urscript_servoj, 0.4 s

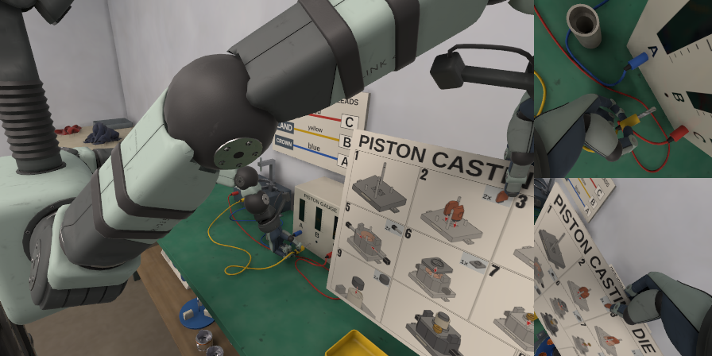R joints 157 38 4 33 65 -76 -107, 462 -540 447, 7 0 -100, 96 25 7, 0, tips 13 32 104, 19 42 106, 4 40 103, -11 39 101. L joints 85 5 85 71 54 12 80, 578 -107 46, 40 -81 -42, -2 -47 88, 3, tips 15 -27 90, 17 -48 92, 6 -38 52, -9 -37 46. Torso joints 743. Base. Camera 75 -608 570, 56 74 -38, 79 -61 0
servoj([2.7397, 0.6552, 0.0745, 0.5741, 1.1317, -1.3347, -1.8757]) # right
rq_move(255) # right
set_thumb([0.013, 0.032, 0.104]) # right
set_index([0.019, 0.042, 0.106]) # right
set_middle([0.004, 0.040, 0.103]) # right
set_ring([-0.011, 0.039, 0.101]) # right
servoj([1.4804, 0.0942, 1.4869, 1.2470, 0.9490, 0.2077, 1.3965]) # left
rq_move(245) # left
set_thumb([0.015, -0.027, 0.090]) # left
set_index([0.017, -0.048, 0.092]) # left
set_middle([0.006, -0.038, 0.052]) # left
set_ring([-0.009, -0.037, 0.046]) # left
set_torso([0.743])
set_base([0.000, 0.000, 0.0000])

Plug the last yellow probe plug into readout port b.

servoj([2.7406, 0.6549, 0.0745, 0.5731, 1.1311, -1.3353, -1.8755]) # right
set_thumb([0.017, 0.071, 0.077]) # right
set_index([0.014, 0.021, 0.094]) # right
set_middle([0.005, 0.026, 0.093]) # right
set_ring([-0.010, 0.036, 0.100]) # right
servoj([1.4870, 0.0522, 1.4903, 1.1407, 0.9746, 0.1422, 1.3904]) # left
rq_move(255) # left
set_thumb([0.016, -0.035, 0.086]) # left
set_index([0.017, -0.040, 0.087]) # left
